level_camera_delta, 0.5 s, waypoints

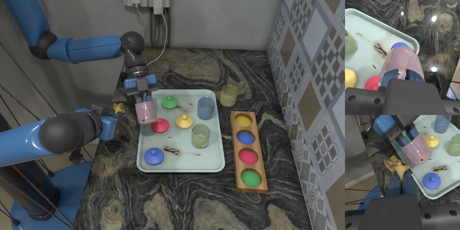R -156 550 473, 27 63 73, 93 3 -38, 7. L -81 620 538, 19 71 -68, -96 -2 -29, 18. Base. Camera 752, -1 75 66, 100 1 0

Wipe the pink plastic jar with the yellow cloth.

R553517518506498500501 L500500500498494505512 B500500500
